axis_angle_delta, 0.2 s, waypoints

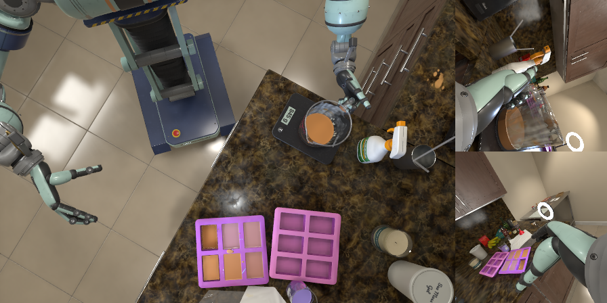R 547 -198 1198, 29 82 -49, 95 -31 4, 96, tips 15 -12 123, 21 106 124, 4 106 125, -13 107 122. L 493 490 1030, 58 -80 18, -82 -57 10, 0, tips 64 -96 80, 21 -42 73, 5 -41 76, -10 -40 71. Camera 608 105 1921, -10 3 -99, 27 96 1

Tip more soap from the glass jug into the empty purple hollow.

right position: 0.0 0.0 0.0; rotation: 0.48 -0.81 -0.33 0.1
left position: 0.3 0.1 0.3; rotation: -0.98 -0.08 0.19 2.7; thumb: -0.1 0.0 -0.1; index: 0.1 0.1 -0.7; middle: 0.0 0.1 -0.8; ring: 0.2 0.0 -0.7
